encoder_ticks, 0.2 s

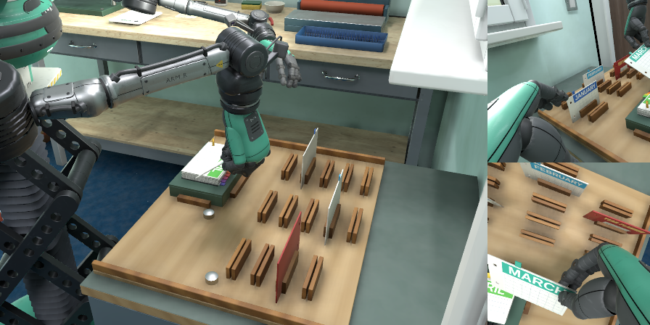R joints 61 60 -58 93 83 -92 71, 459 -266 162, -46 51 -72, 58 -44 -68, 0, tips 15 42 124, 23 54 125, 7 53 125, -10 43 56, -22 42 51. L joints 62 39 -67 57 141 -60 -64, 573 129 137, -14 -61 -78, -55 71 -45, 96, tips 15 12 123, 21 -106 124, 4 -106 125, -13 -107 122, -28 -104 102. Torso joints 324. Base. Camera 446 -974 580, 5 86 -52, 100 -6 0
2746,2729,1393,3111,2990,999,2853,0,15,42,124,23,54,125,7,53,125,-10,43,56,-22,42,51,2752,2490,1282,2694,3656,1370,1325,96,15,12,123,21,-106,124,4,-106,125,-13,-107,122,-28,-104,102,324,0,0,2048

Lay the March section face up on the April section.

2756,2624,1375,3008,3043,911,2891,0,17,63,115,21,44,121,6,43,119,-11,44,55,-21,42,51,2752,2490,1283,2694,3656,1370,1325,96,15,12,123,21,-106,124,4,-106,125,-13,-107,122,-28,-104,102,324,0,0,2048
